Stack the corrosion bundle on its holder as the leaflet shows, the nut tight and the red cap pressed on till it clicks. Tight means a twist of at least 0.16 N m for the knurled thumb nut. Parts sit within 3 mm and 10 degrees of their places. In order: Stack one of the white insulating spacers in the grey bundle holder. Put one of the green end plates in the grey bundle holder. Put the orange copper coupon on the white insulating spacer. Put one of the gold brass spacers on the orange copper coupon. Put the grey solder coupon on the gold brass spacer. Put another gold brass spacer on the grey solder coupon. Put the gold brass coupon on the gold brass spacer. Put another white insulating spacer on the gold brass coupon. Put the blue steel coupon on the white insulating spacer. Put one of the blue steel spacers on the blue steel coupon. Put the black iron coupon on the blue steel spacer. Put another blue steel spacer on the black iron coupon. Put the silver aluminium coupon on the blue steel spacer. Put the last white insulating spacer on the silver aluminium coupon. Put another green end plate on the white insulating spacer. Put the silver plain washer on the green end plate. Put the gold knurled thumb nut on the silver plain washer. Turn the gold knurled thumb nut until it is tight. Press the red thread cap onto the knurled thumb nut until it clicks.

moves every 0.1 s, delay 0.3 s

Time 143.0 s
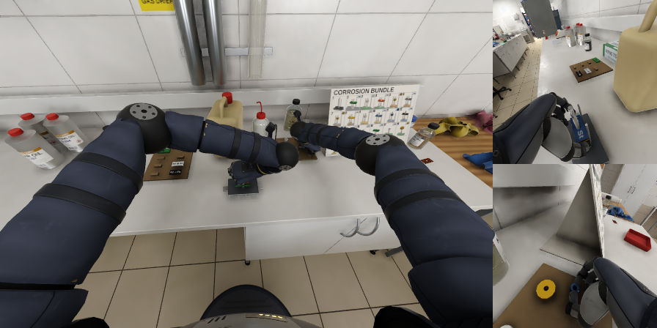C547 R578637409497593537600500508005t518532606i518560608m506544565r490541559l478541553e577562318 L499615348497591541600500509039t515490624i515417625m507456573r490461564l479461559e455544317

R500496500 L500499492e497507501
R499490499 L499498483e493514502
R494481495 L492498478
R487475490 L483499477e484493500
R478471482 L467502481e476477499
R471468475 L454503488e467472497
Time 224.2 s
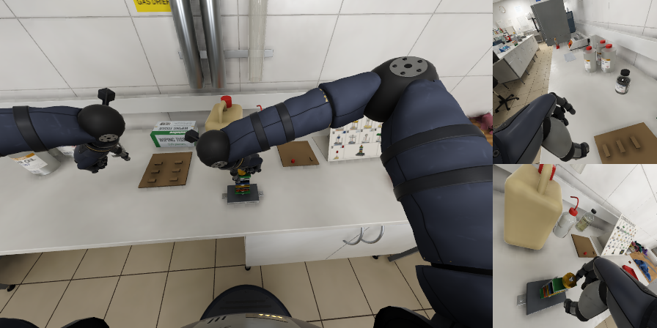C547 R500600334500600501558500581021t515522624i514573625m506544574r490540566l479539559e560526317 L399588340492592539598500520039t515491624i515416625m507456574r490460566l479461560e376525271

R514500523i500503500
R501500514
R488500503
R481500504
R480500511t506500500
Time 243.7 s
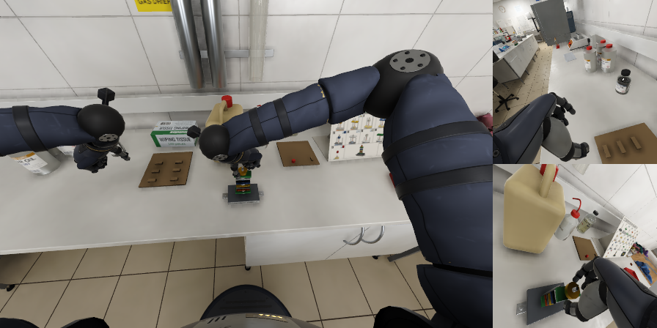C547 R499601340500600500558500581023t515520625i515573625m507544574r491540566l479539559e560524316 L399588340492592538598500520039t515491624i515416625m507456574r490460566l479461560e377525270

Rt500500499i500495500
hold
Rt500504499i500499500
Rt501514498i501491498m500500498r499500499l500500499
Rt502522495i503483495m500500497r499500497l501500497
R500500500500502500500t502525493i503479493m500500497r500500497
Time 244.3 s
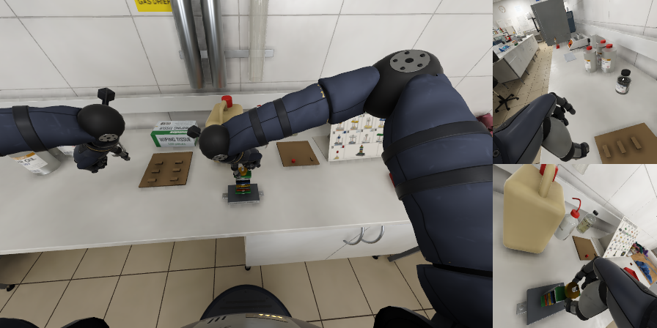C547 R499601340500600500558500581017t515523624i515567626m507544574r491540566l479539560e559524316 L399588340492592538598500520039t515491624i515416625m507456574r490460566l479461560e377525270

R501500500500508500500m500500497r500500497l501501497
R501500501500513500500t502524492i504478492m500500497r500500497
R500500500500514500500m500500497l500500498
R500499500500515500500i503479493m500500497r500500497l500500498
R501500500500515500500
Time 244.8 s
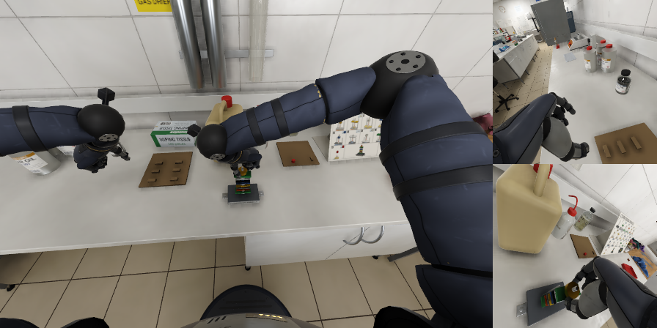C547 R499601340500600500564500576014t514526624i515566625m507544570r490540562l479540556e558525316 L399588340492592538598500520039t515491624i515416625m507456574r490460566l479461560e376525270

R501500500500515500500t507524493m500500497r500501497l500501498
R501499499500515500500
R501500499500515500500t510525492m500500497l500501498
R500500499500515500500
R500499500500513500500t512525492m500501498r500501499l500501499
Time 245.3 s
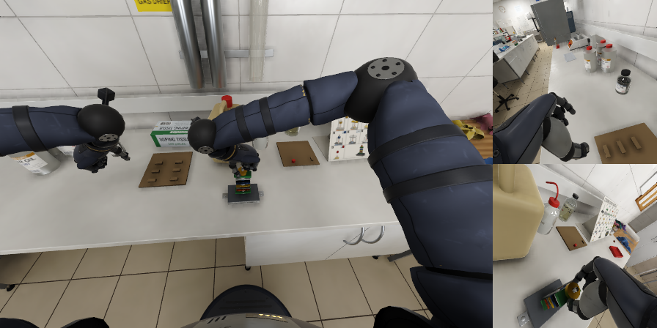C547 R499601340500600500583500556013t509527624i515566625m507544565r490541558l478540553e554527317 L399588340492592538598500520039t515491624i515416625m507456574r490460566l479461560e377525270

R499499502500508500500
hold
Rt511524493i503480493r499501499
hold
R500500500500500500500
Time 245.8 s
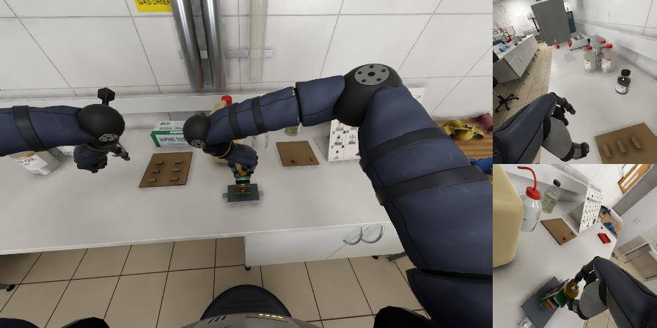C547 R500601340500600500593500538013t510528624i515566625m507545562r490542556l478542551e550529317 L399588340492592539598500520039t515491624i515416625m507456574r490460566l479461560e376525270

hold
hold
hold
R500500500500500500500
hold
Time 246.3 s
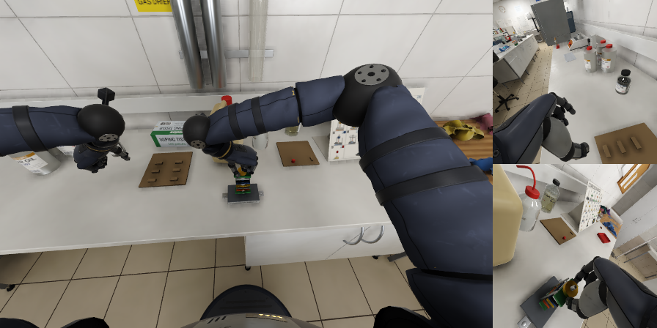C547 R500601339501600499593500538012t513528624i515566625m507545562r489542556l478542551e550529317 L399588340492592539598500520039t515491624i515416625m507456574r490460566l479461560e376525270

hold
hold
hold
R500500500
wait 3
Rt505514496i502488496
Rt501502500i500498500
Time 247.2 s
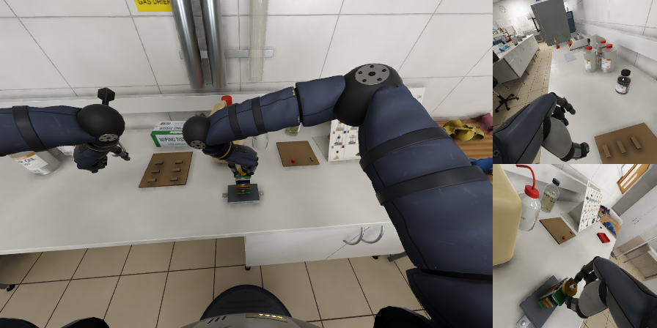C547 R500601339501600499593500538012t515528624i515566625m507545562r489542556l478542551e550529317 L399588340492592539598500520039t515491624i515416625m507456574r490460566l479461560e376525270

Rt500499500i500501500
Rt500498500i500502500
Rt501497500i500503500
Rt501493500i500506500m500499502r500499501l500499501
Rt501493500i500505500m500499506r501497503l500500503
Rt500496500i500502500r500499506l501498505
Rm499500506r500499505l501499503
Rt500501500m499500506l501498503
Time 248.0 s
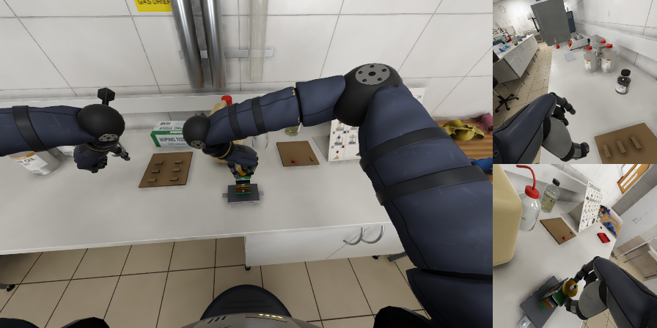C547 R500601339501600499593500538019t515523625i515571625m507545563r490542556l478542551e550529317 L399588340492592538598500520039t515491624i515416625m507456574r490460566l479461560e377525270

R500500501501494500500r500500502l501499503
R499500504501480501500r500500502
R500499505500468501500m500500502r500500502l500500502
R500499503500464500500r500500502
R501500501500469500500r500500502l500500501
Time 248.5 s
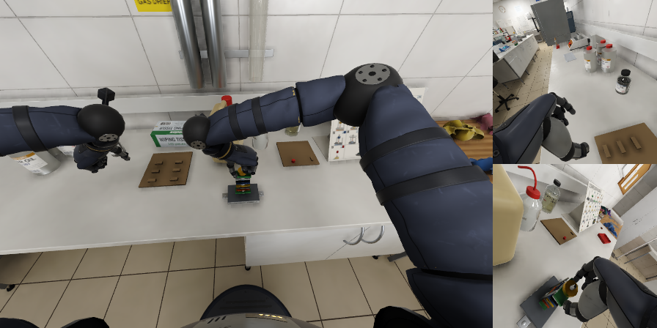C547 R500601339501600500591500541023t515520625i515573625m506544572r490540563l479539557e550528317 L399588340492592538598500520039t515491624i515416625m507456574r490460566l479461560e377525270

R500500500500483500500
hold
hold
Rt500503500i500498500
Rt500506500i500496500
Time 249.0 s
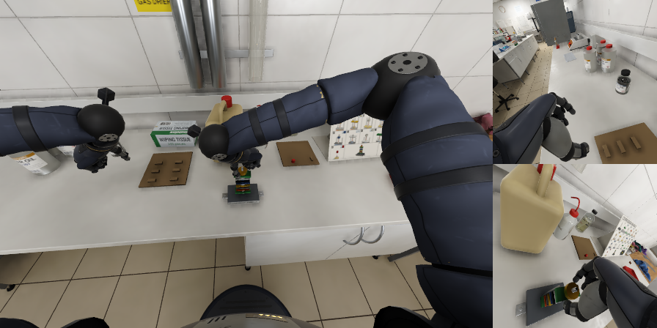C547 R499601341500600500559500581023t515520625i515573625m506543574r490540566l479539559e559525316 L399588340492592539598500520039t515491624i515416625m507456574r490460566l479461560e376525270

Ri500496500
Rt500502500i500496500
Rt500499499i500496500
R501500500i500496500
Rt500504499i500498499
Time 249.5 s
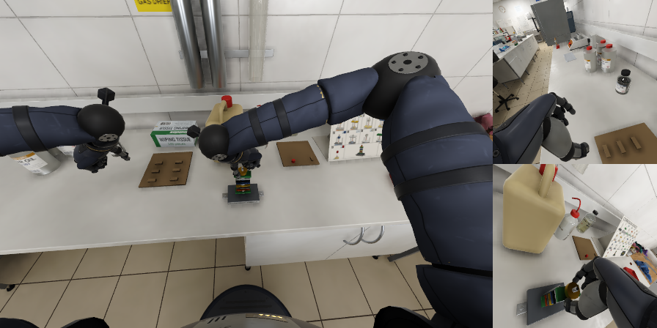C547 R499601341500600500559500581018t515524625i515570625m506543574r490540566l479539559e559525316 L399588340492592538598500520039t515491624i515416625m507456574r490460566l479461560e376525270

Rt501513498i502490498m500500498r500501498l500500499
Rt502521495i503483495m500500497r500500497l501500497
Rt502524493i503479493m500500497r500500497
Rm500500497r500500497l501501497
R500500501500505500500i502479493m500500497r500500497
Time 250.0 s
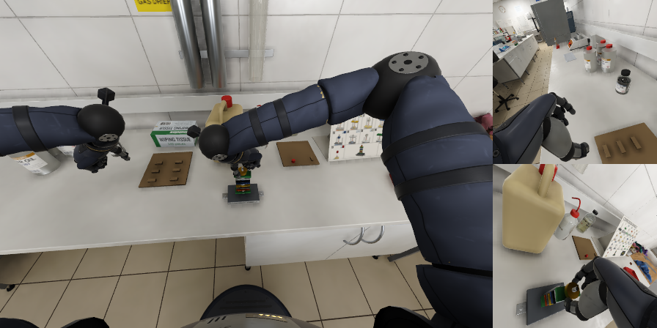C547 R499601340500600500559500581015t516525624i516567625m506543573r490540565l478539559e560525316 L399588340492592538598500520039t515491624i515416625m507456574r490460566l479461560e377525270

R500500501500511500500t501521494i502481494m500500497r500500497l500500498
R500500500500514500500i503481494m500500497r500500497l500500498
R501500500500514500500t502522494i503480494m500500497l500500498
R501500500500515500500t504523493i503480493m500500497r500501497l500501498
R501500499500515500500t506523493m500500497l500501498
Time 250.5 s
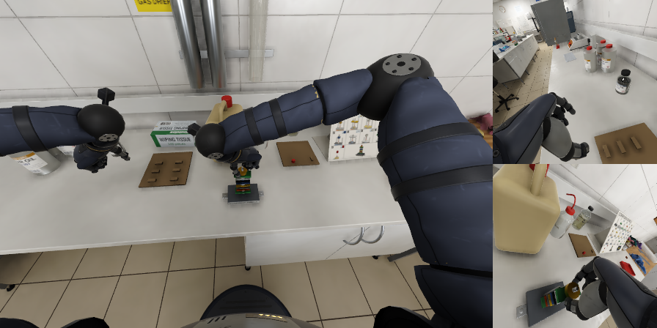C547 R499601341500600500567500574014t514526624i515566625m506544568r490540560l479540555e558525317 L399588340492592538598500520039t515491624i515416625m507456574r490460566l479461560e377525270

R501500499500515500500
R500500500500515500500t508523493m500501498r500501499l500501499
R500499500500515500500
R500499499500514500500
R500500499500510500500t512524493r499502499
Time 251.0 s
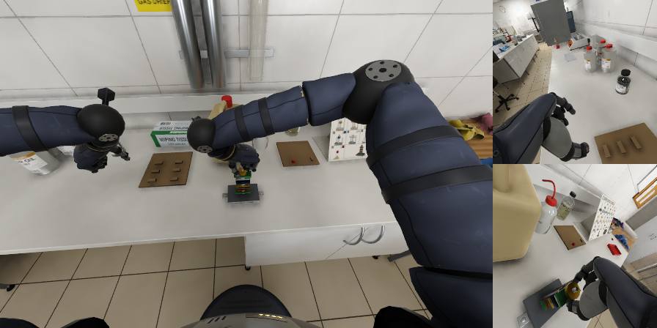C547 R499601340500600500585500553013t510526624i516565625m506544564r490541557l478541552e553528317 L399588340492592538598500520039t515491624i515416625m507456574r490460566l479461560e377525270

hold
hold
hold
R500500501500500500500
hold
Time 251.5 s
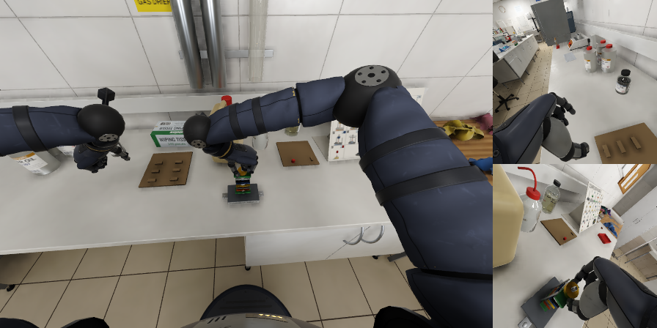C547 R500601340500600500592500538013t511527624i515565625m506545563r490543556l478542551e550529318 L399588340492592539598500520039t515491624i515416625m507456574r490460566l479461560e376525271

Rt511522493i503482494
hold
Rt509521494i503483495
Rt504510498i501492498
Rt499500500i499500500
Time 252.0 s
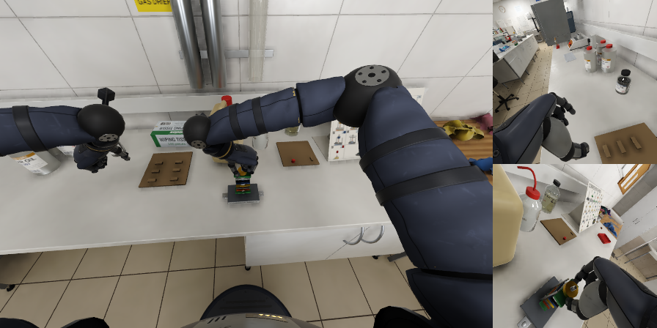C547 R500601340500600500592500538013t514527624i515565625m506545563r490543556l478542551e550529318 L399588340492592539598500520039t515491624i515416625m507456574r490460566l479461560e376525270

Rt500498500i500501500
Rt501497500i500502500
Rt501497500i500503500
Rt501496500i500505500m500499503r500498502l500499502
Rt502497500m500499507r500499504l501497503
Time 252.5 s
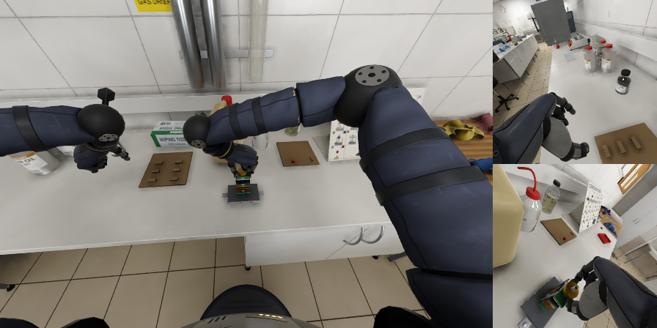C547 R500601340500600500592500538016t512524624i515567625m506545563r490543556l478542551e550529317 L399588340492592538598500520039t515491624i515416625m507456574r490460566l479461560e377525270

Rm500499508r501497504l501498505
Rm500500506r500499505l501499503
Ri500501500m500500504r500500504
Rr500500504l500500502
R500500500m500500502r500500502
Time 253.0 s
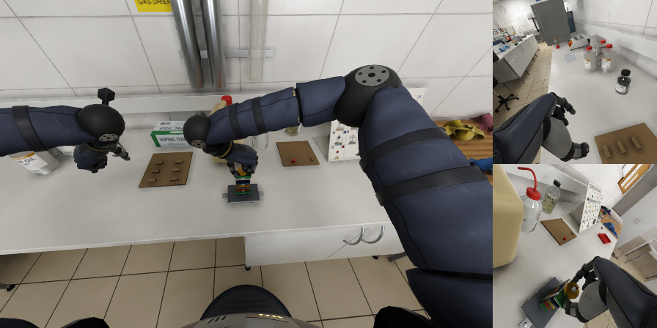C547 R500601340500600500592500538022t515520624i515572625m506543570r490540560l479539555e550529317 L399588340492592538598500520039t515491624i515416625m507456574r490460566l479461560e377525270

Rr500500502
Rr500500502l501500502
hold
R500500500500496500500
R499499501500489500500
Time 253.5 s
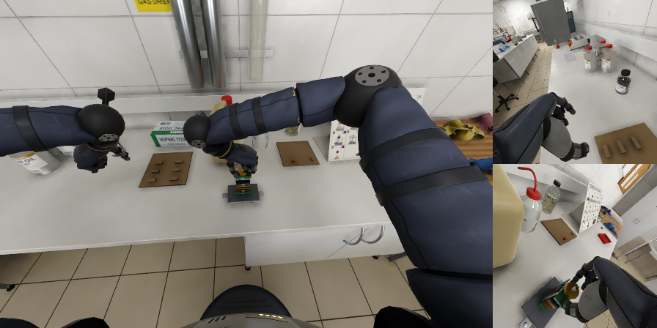C547 R500601340500600500592500538023t515520624i515574625m506543574r490540565l478539558e550529317 L399588340492592538598500520039t515491624i515416625m507456574r490460566l479461560e377525270

R499499502501484500500t500501500
R500499502501482500500t501505500i501495500m500500499r500500499l500500499
R500499501500477500500t501510499i501491499m500500497r500500497l500500497
R500499500500470501500t500499500i500501500m500500501r500499500l500500501
R501500499500473500500r500500501
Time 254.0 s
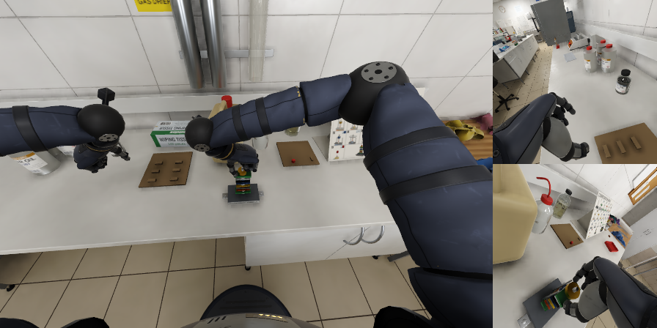C547 R499601341500600501584499554023t515520624i515573625m506543574r490540566l479539559e552528317 L399588340492592538598500520039t515491624i515416625m507456574r490460566l479461560e377525270

R502500500500486500500t499495501i499505501l500500502
Rt499498500
R499500500
Rt500506500i500495500
Ri500494500
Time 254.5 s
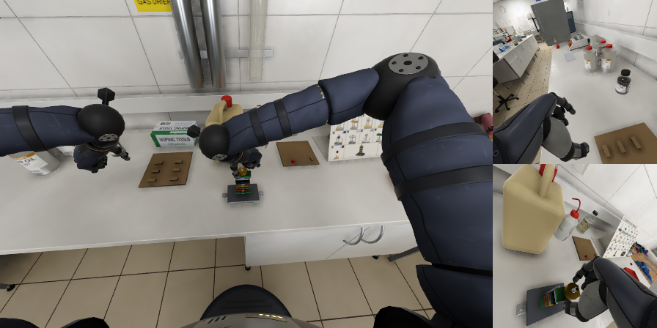C547 R499601341500600500558500581023t515520625i515574626m506543574r490540566l479539560e559525317 L399588340492592539598500520039t515491624i515416625m507456574r490460566l479461560e376525270

Rt500505500i500493500
Rt500500499i500493500
Rt500499500i500493500
Rt501506499i501494498m500500499
Rt501516497i502487496m500500497r500500497l501501498
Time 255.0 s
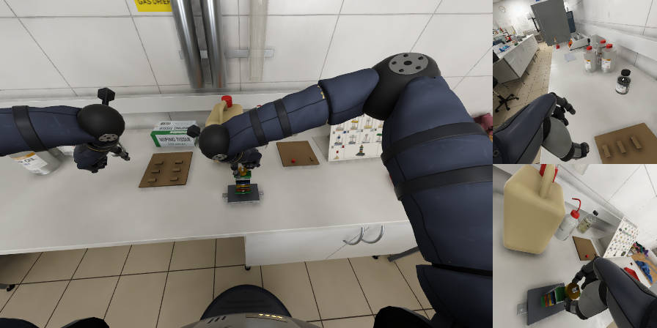C547 R499601341500600500558500581016t515524625i515568626m506543574r490540566l479539560e560525317 L399588340492592539598500520039t515491624i515416625m507456574r490460566l479461560e376525270

Rt502525493i503480492
R500499499500501500500t502525492i504478492m500500497r500500497l501500497
R500499500500506500500i504477492m500500497r500500497l500500498
R500499500500512500500m500500497r500500497l500500498
R500499500500515500500t502523493m500500497r500500497l500500498
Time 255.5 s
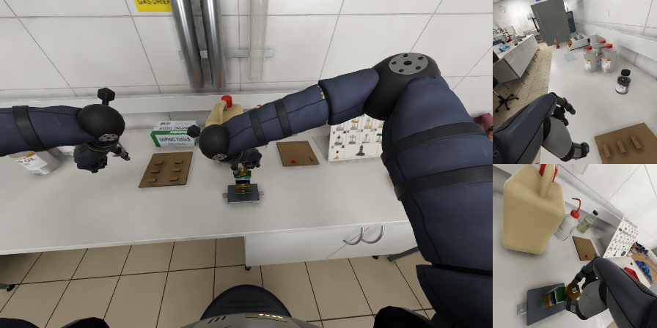C547 R499601341500600500559500581013t515526624i515566625m506543571r490540563l479540557e560525317 L399588340492592538598500520039t515491624i515416625m507456574r490460566l479461560e377525270

R500500500500515500500t503523493m500500497r500500497l501501498
R501500500500515500500
R501499499500515500500t507523493m500500497r500501497l500501498
R501499499500515500500
R501500499500515500500t510524493m500501498l500500498
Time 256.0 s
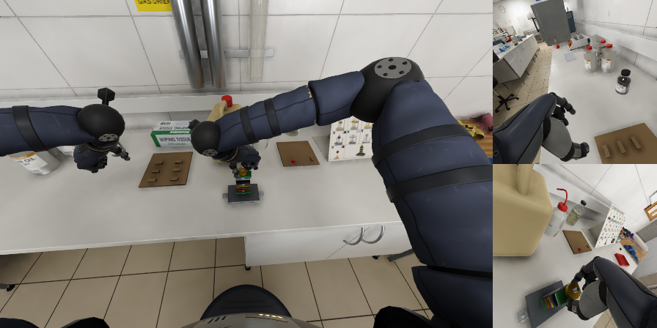C547 R499601341500600500576500566013t511526624i516565626m507543567r490540559l479540554e556527317 L399588340492592538598500520039t515491624i515416625m507456574r490460566l479461560e377525270

R501499499500515500500
R500499499500514500500t514524493m500501498r499501499l500501499
R500500499500509500500
hold
Rt514524493i502478492r500502499
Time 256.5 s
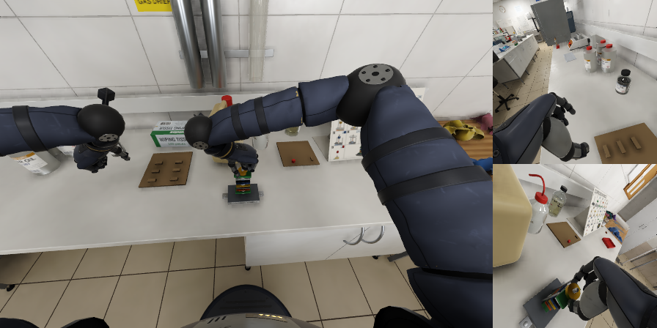C547 R499601341500600501590500543013t507526624i517565626m507544564r490541557l479541552e551529317 L399588340492592538598500520039t515491624i515416625m507456574r490460566l479461560e377525270

hold
R499500501500500500500
Rt514524493i503479493
hold
hold
